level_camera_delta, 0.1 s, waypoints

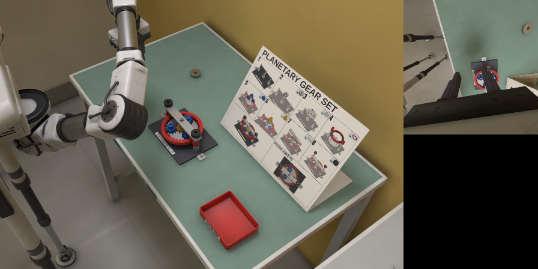R -204 830 1013, 0 100 0, 78 0 63, 47. Base. Camera 1932, 0 76 65, 100 0 0

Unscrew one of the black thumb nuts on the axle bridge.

R525525495500599499495 B500500500
